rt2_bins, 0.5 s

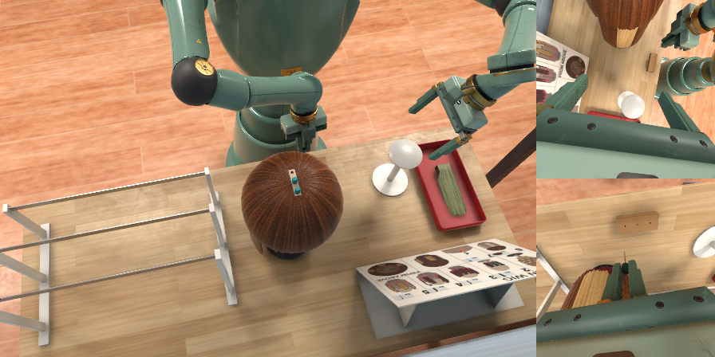R 364 -11 173, 20 3 -98, -12 99 0, 11. L 504 207 406, 0 -50 -87, -100 0 -1, 110. Base. Camera 920 -231 1205, -42 9 -90, 20 98 0

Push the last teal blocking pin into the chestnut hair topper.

0 145 120 220 128 128 110 255 128 128 128 128 128 128 0 128 128 128
